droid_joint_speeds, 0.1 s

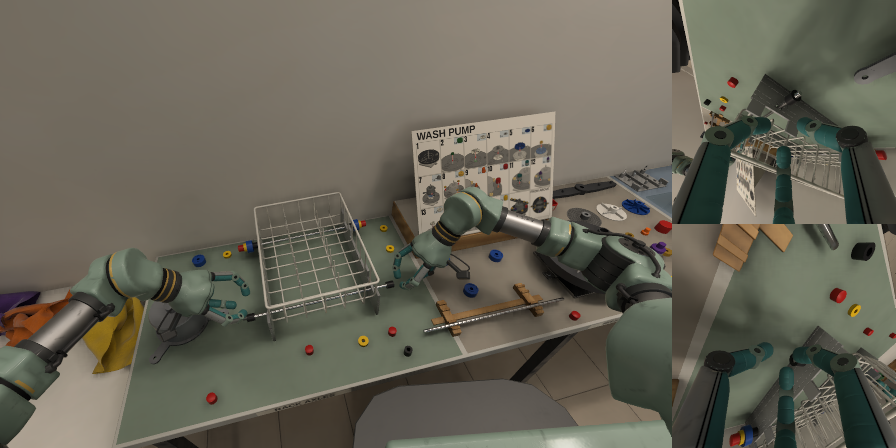R joints 75 27 -78 89 -108 87 110, 511 -13 916, -11 48 -87, -19 85 49, 25, tips 0 -23 147, 14 12 145, -15 12 145. L joints 82 84 -87 102 -79 73 68, 437 380 970, 22 -59 -78, 24 80 -54, 35, tips 0 26 147, 22 -13 147, -22 -13 146. Torso joints 366. Base. Camera 42 176 1571, 72 -3 -69, -6 -100 -2

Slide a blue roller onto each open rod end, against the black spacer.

[0.12, 0.22, -0.01, 0.06, -0.02, 0.36, -0.40, 0.80, 0.000, 0.000, 0.000, 0.000, 0.000, 0.000, 0.000, 0.000, 0.000, 0.81, -0.49, -0.37, 0.17, -0.59, 0.79, -0.26, 0.75, 0.000, 0.000, 0.000, 0.000, 0.000, 0.000, 0.000, 0.000, 0.000, 0.002, 0.000, 0.000, 0.00]
